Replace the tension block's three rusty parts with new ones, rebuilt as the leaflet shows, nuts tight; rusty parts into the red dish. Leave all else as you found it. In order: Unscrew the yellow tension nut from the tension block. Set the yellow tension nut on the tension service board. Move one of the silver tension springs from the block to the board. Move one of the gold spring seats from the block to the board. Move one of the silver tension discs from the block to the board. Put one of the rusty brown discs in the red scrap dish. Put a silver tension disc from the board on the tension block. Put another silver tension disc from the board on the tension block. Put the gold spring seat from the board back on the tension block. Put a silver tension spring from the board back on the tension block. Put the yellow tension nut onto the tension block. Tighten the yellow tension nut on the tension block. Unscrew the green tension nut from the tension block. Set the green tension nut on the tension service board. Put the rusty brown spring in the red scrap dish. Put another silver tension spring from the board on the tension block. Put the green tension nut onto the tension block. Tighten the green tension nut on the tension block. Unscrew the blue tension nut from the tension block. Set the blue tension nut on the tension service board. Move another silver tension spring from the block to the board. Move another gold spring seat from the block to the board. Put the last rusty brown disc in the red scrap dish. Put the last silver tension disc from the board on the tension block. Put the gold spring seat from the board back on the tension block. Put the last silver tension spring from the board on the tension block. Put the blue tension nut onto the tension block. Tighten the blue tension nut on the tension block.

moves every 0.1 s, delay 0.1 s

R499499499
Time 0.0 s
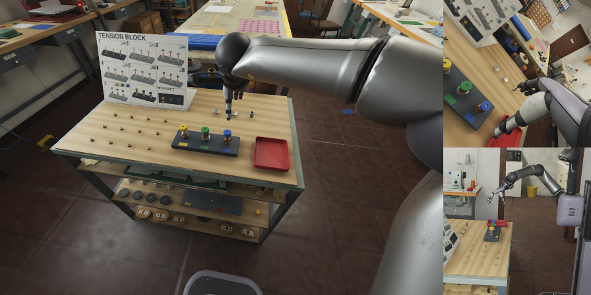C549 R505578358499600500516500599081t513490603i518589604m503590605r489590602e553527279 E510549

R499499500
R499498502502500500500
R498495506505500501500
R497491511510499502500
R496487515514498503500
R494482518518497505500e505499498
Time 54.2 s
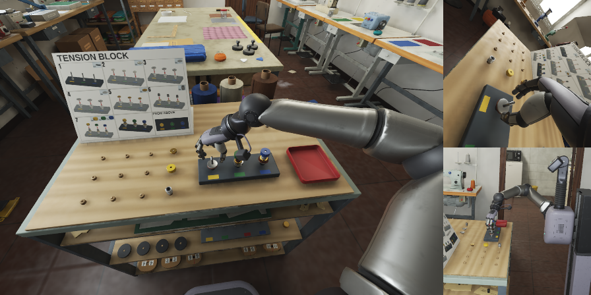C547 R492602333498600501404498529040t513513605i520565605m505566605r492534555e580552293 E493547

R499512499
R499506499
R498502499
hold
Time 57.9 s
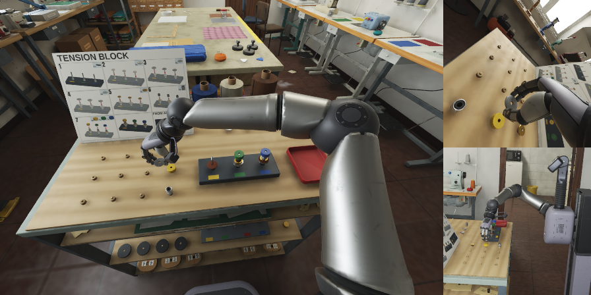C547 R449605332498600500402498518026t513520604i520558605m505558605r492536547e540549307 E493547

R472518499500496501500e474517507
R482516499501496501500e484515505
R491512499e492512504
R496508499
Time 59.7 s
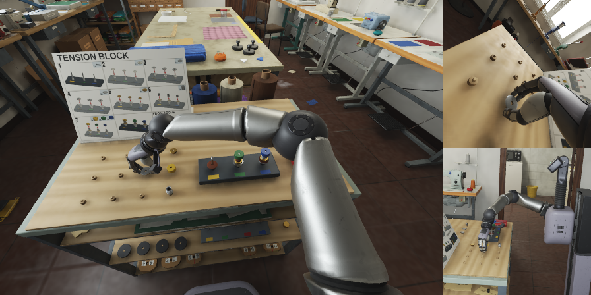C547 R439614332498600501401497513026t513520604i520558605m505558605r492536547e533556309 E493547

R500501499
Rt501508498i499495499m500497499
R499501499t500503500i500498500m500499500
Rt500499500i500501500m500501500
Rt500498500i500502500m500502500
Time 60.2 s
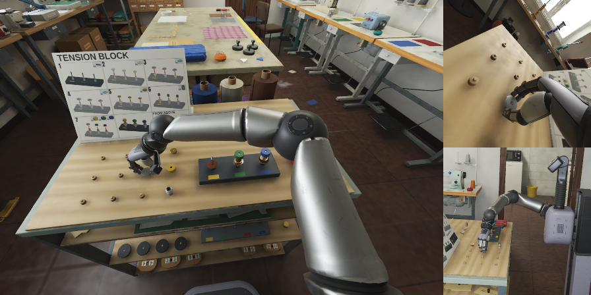C547 R439615332498600501401497513027t513519605i520559606m505558605r492536547e533556309 E493547

R500500500t500497500i500504500m500504500
Rt500496500i500505500m500504500
Rt500495500i500505500m500505500r500499504
Rm500504500
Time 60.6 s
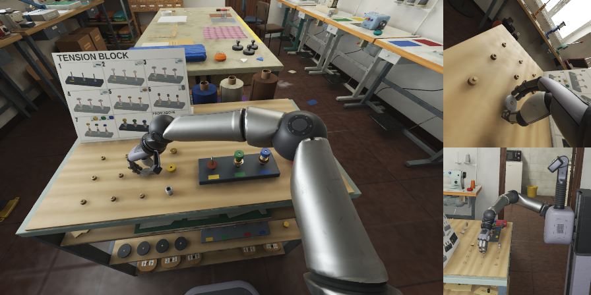C547 R439615332498600501401497513036t513515605i520564606m505563605r492536547e533556309 E493547

Rr500499504
Rr500499505
hold
Rr500499504
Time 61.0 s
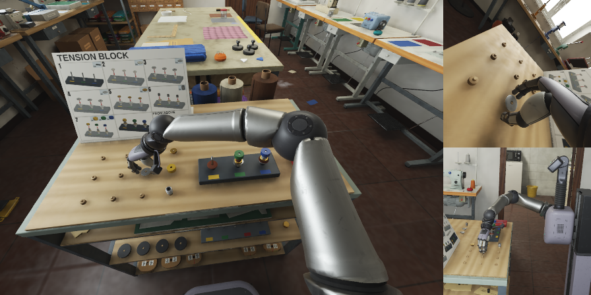C547 R439615332498600501401497513040t513513605i520566606m505565605r492534554e533556309 E493547

hold
hold
R500493499500500499500
R501487499500501499500
R508479499500502500500
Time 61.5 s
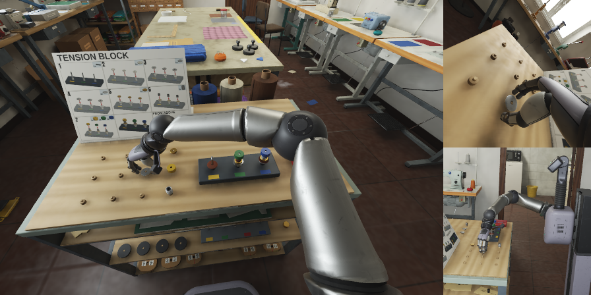C547 R439614332498600500401498513040t513513605i520566606m505565605r492534555e533555309 E493547

R519475499500503500500
R535472500500504500500
R549470500500504500500
R559471500500504500500e557487487
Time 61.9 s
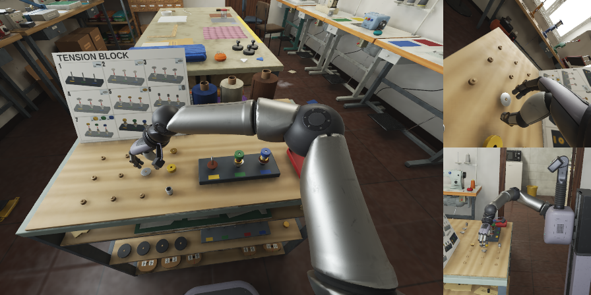C547 R449604332498600501402498517040t513513605i520566606m505565605r492534555e543549307 E493547

R564473500500504500500e560492484
R565476500499504499500e560497481
R564479500499504499500e557501478
R560483500500504499500
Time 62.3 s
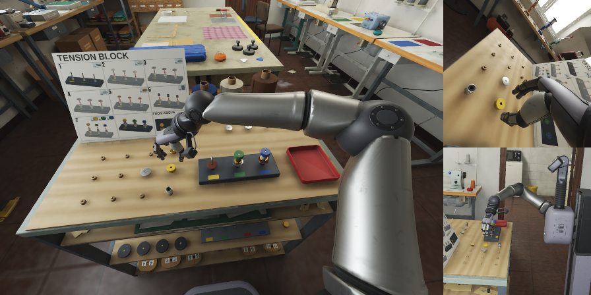C547 R468597333498600501402498522040t513513605i520566606m505565605r492534555e563547301 E493547

R554487500500504500500
R545493500500504500500
R536498500499504499500
R524502500
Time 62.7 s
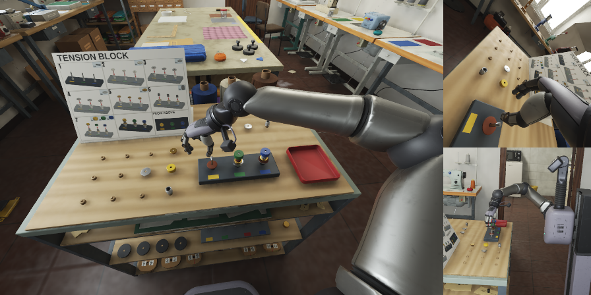C547 R488593333498600501404497527040t513513605i520566606m505565605r492534555e577549293 E493547

R514504500500502499500
hold
hold
hold
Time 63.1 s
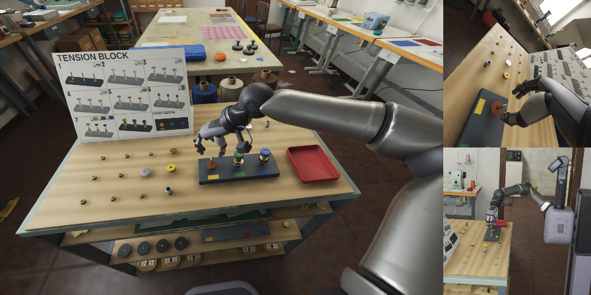C547 R491594333498600501404498529040t513513605i520566606m505565605r492534555e580550292 E493547

hold
R499508499
R499517499
R499526499
R499528500e502511505
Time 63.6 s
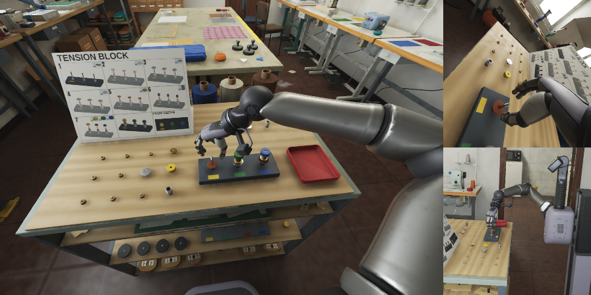C547 R492599333498600501404498529040t513513605i520566606m505565605r492534555e580551292 E493547

R499525500
R499520499
R499513499
R499508499
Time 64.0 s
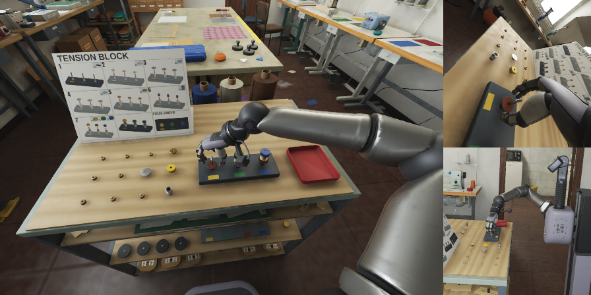C547 R492606333498600501404498529040t513513605i520566606m505565605r492534555e580554294 E493547

hold
hold
hold
Rt500505500i500494500m500495500
